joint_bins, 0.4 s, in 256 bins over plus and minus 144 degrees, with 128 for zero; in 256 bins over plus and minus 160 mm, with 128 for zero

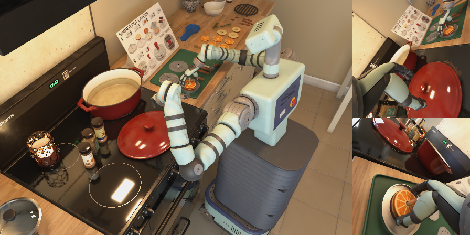R joints 67 28 -41 107 88 -99 45, 473 34 938, -1 0 -100, 50 87 0, 65, tips 13 2 105, 19 80 106, 5 79 105. L joints -6 78 63 125 142 -123 54, 324 419 1105, 0 0 -100, -96 28 0, 62, tips 13 -2 104, 20 -77 106, 5 -76 105. Torso joints 203. Base. Camera -320 1067 1996, 46 -53 -71, -75 -66 1

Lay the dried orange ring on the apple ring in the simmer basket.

128 128 128 128 128 128 128 233 128 119 128 128 131 128 128 136 128 128 128 128 128 128 128 128 197 128 128 128 128 128 128 128 128 128 128 128 128 128
